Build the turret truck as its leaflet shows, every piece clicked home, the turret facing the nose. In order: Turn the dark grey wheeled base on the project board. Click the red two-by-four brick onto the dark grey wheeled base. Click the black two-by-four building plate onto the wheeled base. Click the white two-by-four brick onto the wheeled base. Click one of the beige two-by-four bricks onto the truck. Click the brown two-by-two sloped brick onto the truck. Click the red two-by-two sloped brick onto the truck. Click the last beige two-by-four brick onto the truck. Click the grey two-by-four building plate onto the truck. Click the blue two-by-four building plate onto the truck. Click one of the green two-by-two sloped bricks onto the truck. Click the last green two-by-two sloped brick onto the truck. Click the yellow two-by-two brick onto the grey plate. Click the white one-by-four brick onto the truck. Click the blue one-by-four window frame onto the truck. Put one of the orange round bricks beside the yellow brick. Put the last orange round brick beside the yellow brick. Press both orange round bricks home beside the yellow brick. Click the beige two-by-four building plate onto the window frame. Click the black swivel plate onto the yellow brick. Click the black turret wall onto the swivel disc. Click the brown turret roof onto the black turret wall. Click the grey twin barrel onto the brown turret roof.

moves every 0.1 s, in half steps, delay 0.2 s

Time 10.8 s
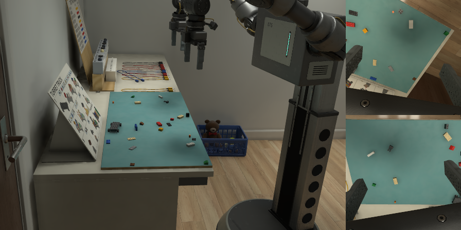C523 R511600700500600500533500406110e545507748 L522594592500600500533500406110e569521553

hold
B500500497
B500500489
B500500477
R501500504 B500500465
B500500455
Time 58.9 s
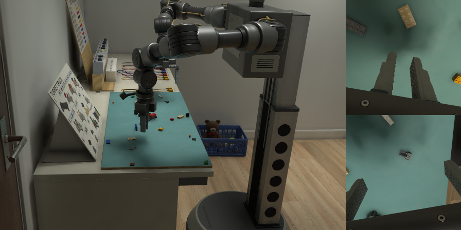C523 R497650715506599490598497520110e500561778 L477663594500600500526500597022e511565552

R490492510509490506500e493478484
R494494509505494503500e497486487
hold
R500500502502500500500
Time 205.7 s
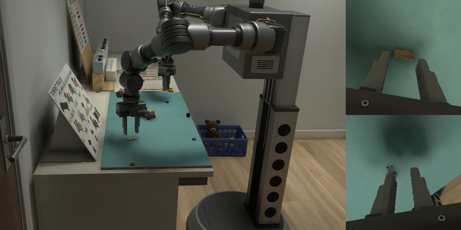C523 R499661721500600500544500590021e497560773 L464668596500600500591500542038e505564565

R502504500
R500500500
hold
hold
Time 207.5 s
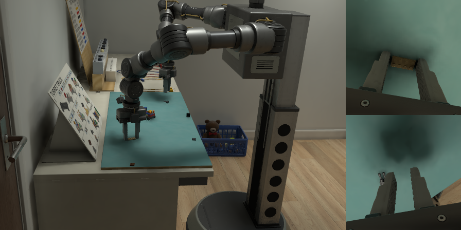C523 R500663723500600500543500590021e498562775 L464674596500600500591500542035e504568566

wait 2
L501490504
L503476513500498500500
L506452530500496500500
L507436551500492500500
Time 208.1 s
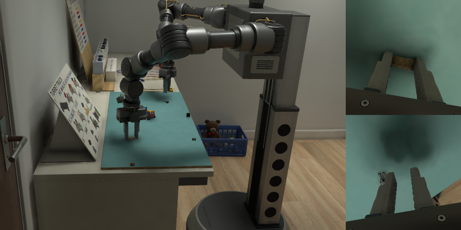C523 R500663723500600500543500590021e498562775 L464673597500600500591500542032e504568566

L510434574500486500500
L513446589498482500500
L514466597498478498500
L513484601500474498500
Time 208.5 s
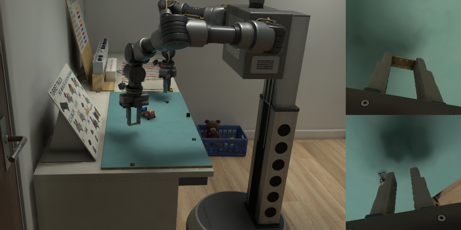C523 R500663723500600500543500590021e498562775 L466661609499600500587500549032e503561569

L515496600500474500500e485506568
L515498600500474500500e487506577
L515500600500476500500
L516500598502478500500
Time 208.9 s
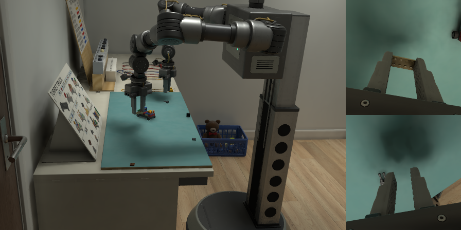C523 R500663723500600500543500590021e498562775 L469657630500600500577500564032e500560583

L514502587502480500500
L510504576500484500500
L509514561500488500500
L508524547500492502500
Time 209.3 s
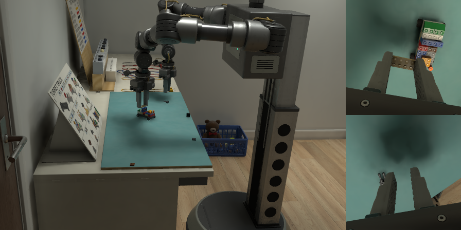C523 R500663723500600500543500590021e498562775 L472658650500600500566500576032e499562599

L504524529500494502500
L501516513
L502508502
hold
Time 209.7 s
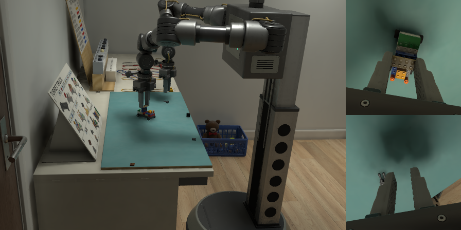C523 R500663723500600500543500590021e498562775 L473662658500600500561500579032e499567609

L500498500
hold
hold
L500500500
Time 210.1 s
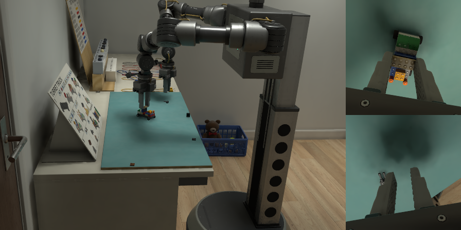C523 R500663723500600500543500590021e498562775 L474662658500600500561500579032e499567609

hold
L498502498
L500502498
L503504505
L505506507
L503508503
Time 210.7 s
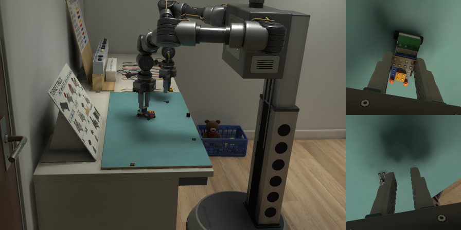C523 R500663723500600500543500590021e498562775 L473663658500600500561500579032e499567609

hold
hold
L500508500500500498500
hold
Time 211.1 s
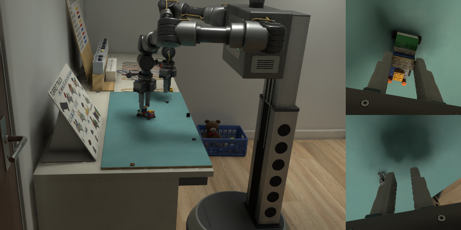C523 R500663723500600500543500590021e498562775 L474663659499600500561501579032e499568610

hold
L502502498
L502498500
L500496500
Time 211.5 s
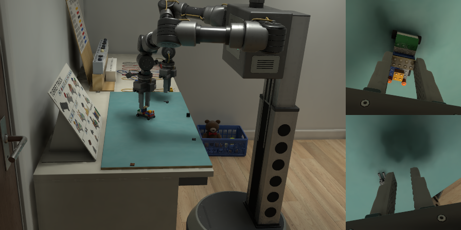C523 R500663723500600500543500590021e498562775 L474663659500600500561500579032e499568610

hold
hold
hold
L497500497
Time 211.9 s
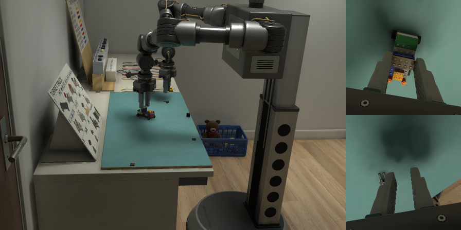C523 R500663723500600500543500590021e498562775 L474662659500600500561500579032e499567610

L495502495
L500504498
L505506505
L505506505
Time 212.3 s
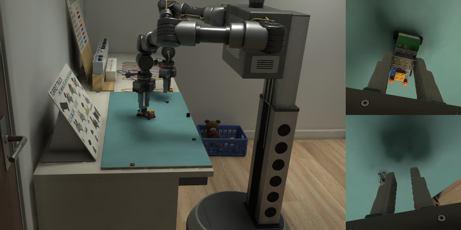C523 R500663723500600500543500590021e498562775 L473663659500600500561500579032e499567610

L502508502
hold
L502508500
hold
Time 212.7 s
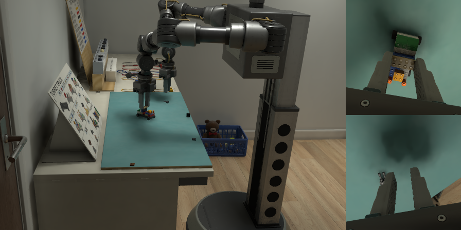C523 R500663723500600500543500590021e498562775 L474663659500600500561500579032e499568610

hold
L500504500
L500500500500500500510
L500500500500500500505
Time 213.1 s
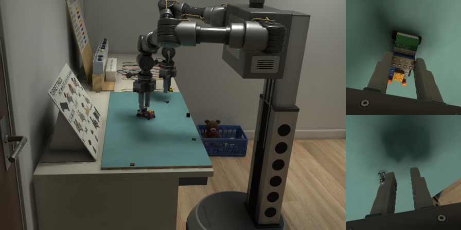C523 R500663723500600500543500590021e498562775 L474663659500600500561500579032e499568610

hold
hold
hold
hold
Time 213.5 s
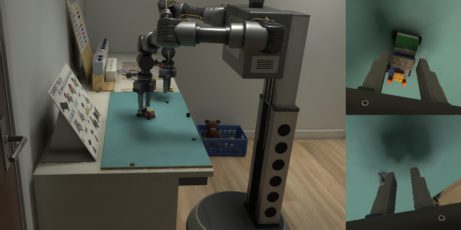C523 R500663723500600500543500590021e498562775 L474663659500600500561500579036e499568610

L500498500
L500492500
L500486500
L500490500
hold
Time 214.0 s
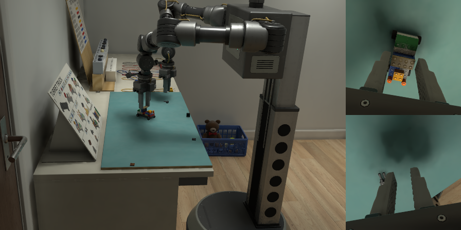C523 R500663723500600500543500590021e498562775 L474662659500600500561500579037e499567610

hold
L500500500500500500480
hold
hold
hold
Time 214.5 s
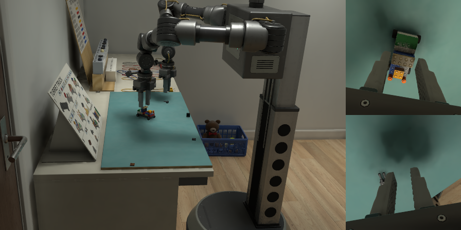C523 R500663723500600500543500590021e498562775 L474661659500600500561500579037e499567610

hold
hold
L500504500
L500510500
L500514500
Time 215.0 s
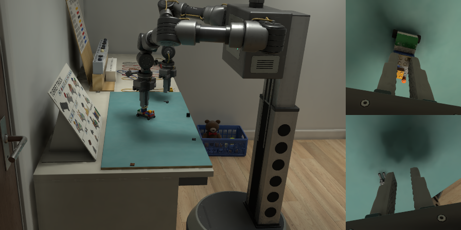C523 R500663723500600500543500590021e498562775 L474661659500600500561500579017e499567610

L500518500
L502522498
hold
hold
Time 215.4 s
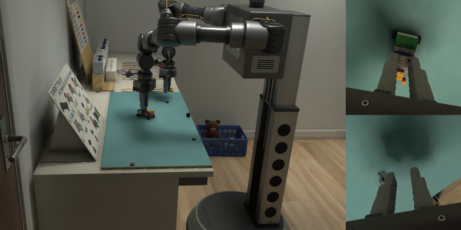C523 R500663723500600500543500590021e498562775 L473662659499600500561500579017e499567610

hold
hold
hold
L502510498
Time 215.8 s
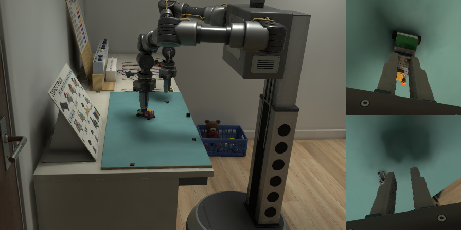C523 R500663723500600500543500590021e498562775 L473662659499600500561500579017e499567610

L502500498
L505488495
L511476488500498500505
L527470471500494500500
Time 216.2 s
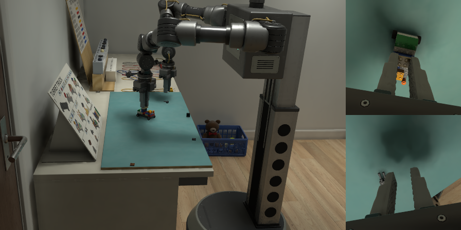C523 R500663723500600500543500590021e498562775 L474662659499600500561500579017e499567610

L543474454500490500500
L557486437500488500500
L565496426500486498500
L572500422500482498500e508484418
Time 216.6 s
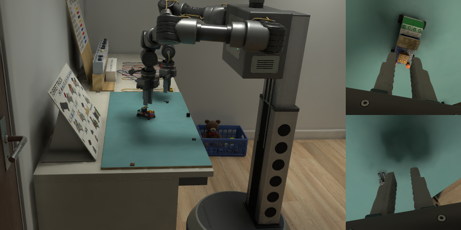C523 R500663723500600500543500590021e498562775 L479657654499600500558501582022e499564601

L574500422500478498500e511470423
L575500420500474498500
L575500420500474498500
L575502420498474498500
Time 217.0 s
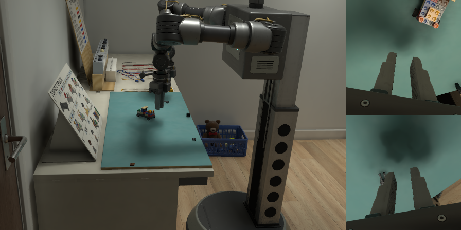C523 R500663723500600500543500590021e498562775 L493656638499600500547500588022e500560583

L572500422498476498500
L572502424500480500500
L572506424500482500500e529506433
L567522427498484498500e528518439
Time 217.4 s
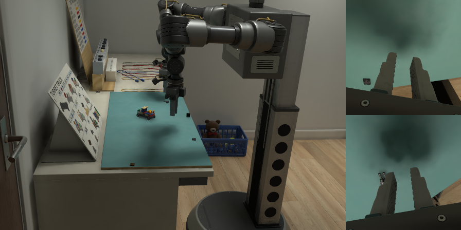C523 R500663723500600500543500590021e498562775 L507656623500600500531500595022e504561567

L559536435498488498500e526532444
L546544451500490500500
L535542463500492500500
L524532476
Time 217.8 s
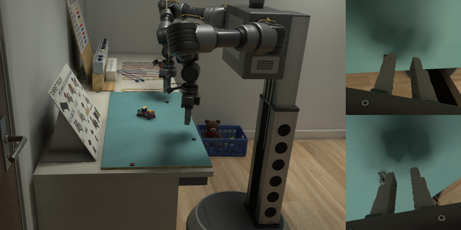C523 R500663723500600500543500590021e498562775 L523660605500600500518500598022e510565553

L511518488
L505510495
hold
hold
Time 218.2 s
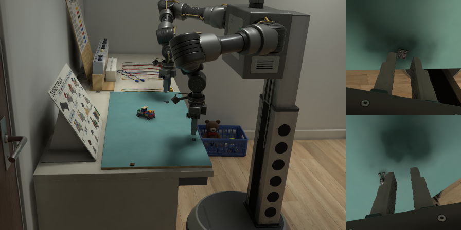C523 R500663723500600500543500590021e498562775 L528667600500600500515500599022e513572547

hold
L500510500
L500522500500498500500
L500528500
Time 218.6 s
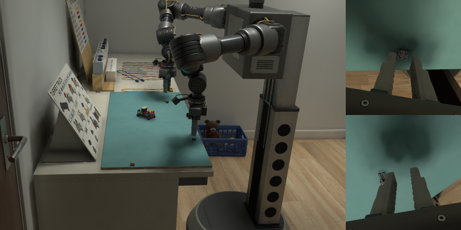C523 R500663723500600500543500590021e498562775 L528668600500600500515500599022e514572547

L498526500
L500520500
L500512500
L500506500
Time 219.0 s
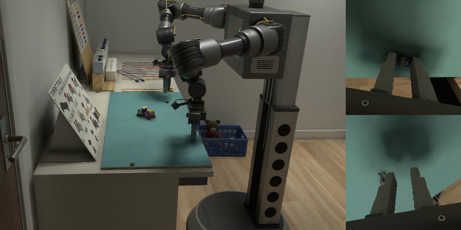C523 R500663723500600500543500590021e498562775 L528674600500600500514500599022e514577547

hold
L500502500
L500502500500500500479
hold
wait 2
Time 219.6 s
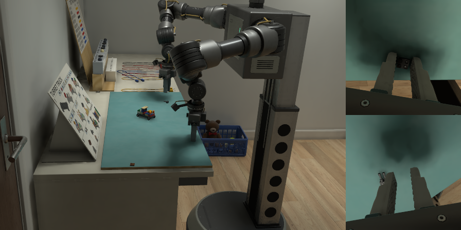C523 R500663723500600500543500590021e498562775 L528675600500600500514500599022e514578547

hold
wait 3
L497490503
L494476507500502500500
R500500500 L484454519500504500500
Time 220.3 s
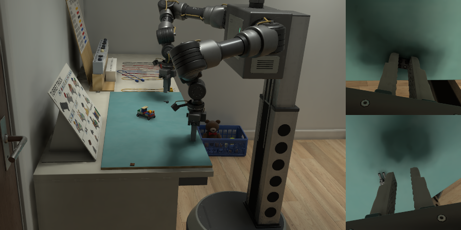C523 R500663723500600500543500590021e498562775 L528674600500600500514500599016e514578547

L470438534500508500500
L454438551500512500500
L441450563498514500500e466444564
L436472570498516500500e467460568
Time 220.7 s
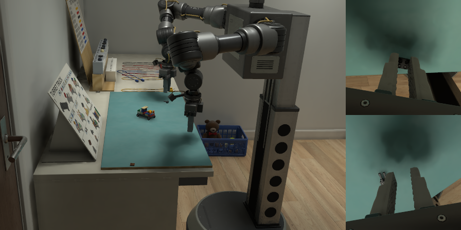C523 R500663723500600500543500590021e498562775 L523664605499600500518500598016e511571551

L432488575500522500500
L432498575502526500500
L428496574502528500500
L433500573500526500500
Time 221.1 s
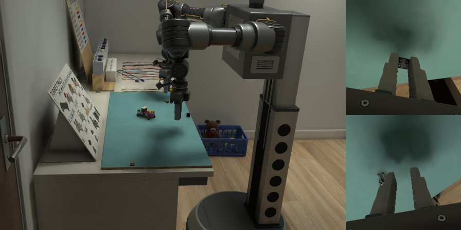C523 R500664723500600500543500590021e498562775 L510659620500600499532501595016e505563565

L432500575500524502500
L432500575502522502500
L433500573502520500500
L440502567502516500500
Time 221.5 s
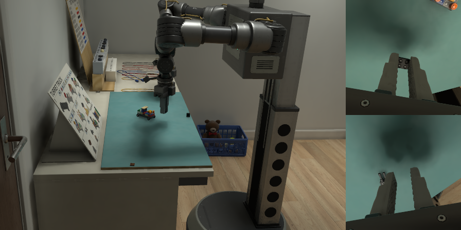C523 R500663723500600500543500590021e498562775 L495659636500600499549500587016e500562580

L449506556500512502500
L460516544500510502500
L468524534500508502500
L479524520
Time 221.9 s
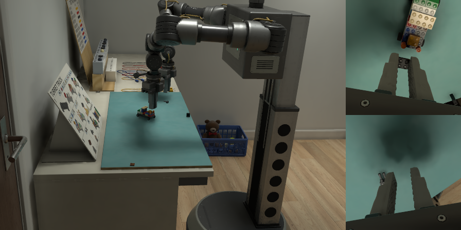C523 R500663723500600500543500590021e498562775 L483660650500600500558500581016e499563596

L490516510502502500500
L497508503
hold
hold
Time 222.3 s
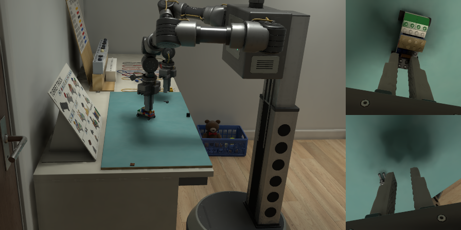C523 R500664723500600500543500590021e498562775 L479664654500600500561500579016e499567603

hold
hold
L502500498
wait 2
L503504503
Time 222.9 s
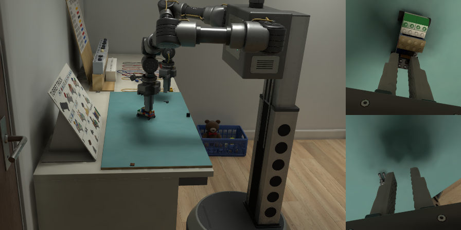C523 R500663723500600500543500590021e498562775 L479664654500600500561500579016e499567603

L507506508
L505506505
L502508502
L500508500
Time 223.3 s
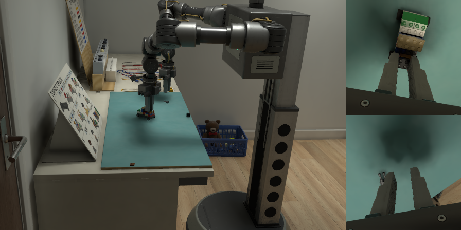C523 R500663723500600500543500590021e498562775 L480664654500600500561500579016e499567603

hold
hold
L500504500
L500500500500500500510
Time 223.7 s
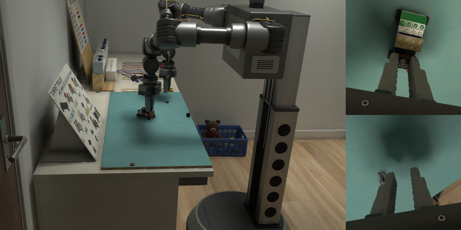C523 R500663723500600500543500590021e498562775 L480665654500600500561500579016e499568603

L500500500500500500505
hold
hold
hold
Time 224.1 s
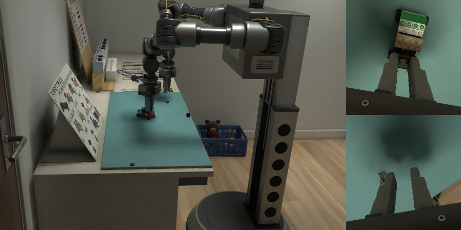C523 R500664723500600500543500590021e498562775 L480665654500600500561500579022e499567603

hold
L500498500
L500492500
L500486500e498482500
L502488498
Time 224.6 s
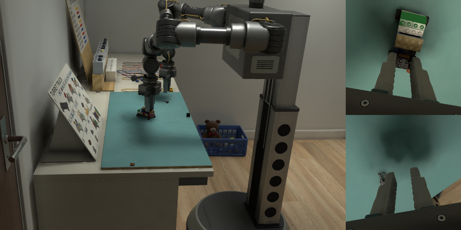C523 R500663723500600500543500590021e498562775 L480665654500600500561500579021e499567603

L507496497
L505500497
hold
hold
